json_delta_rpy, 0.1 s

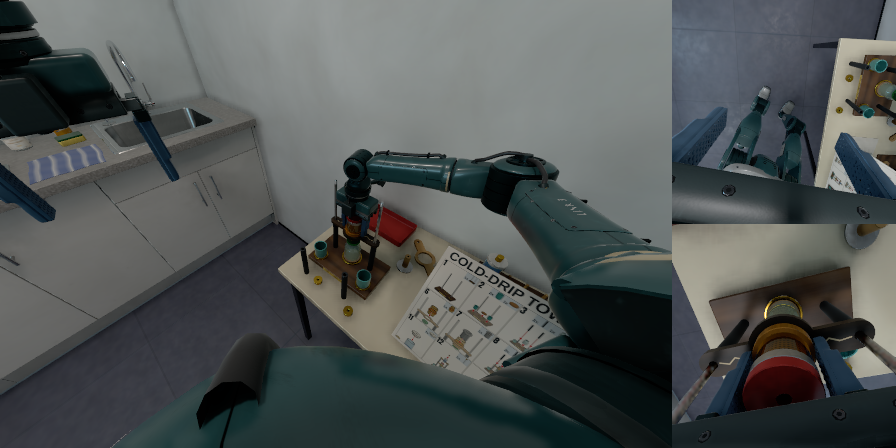R 539 -228 179, 0 0 -100, -85 -52 0, 58. L 389 152 514, 0 0 -100, 33 -94 0, 110. Base. Head -18 45. Camera 107 -26 665, 67 -22 -71, -32 -95 0

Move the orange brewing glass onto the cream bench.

{"right": {"position": {"x": -0.2, "y": -0.1, "z": 8.3}, "grip": 0.49}}
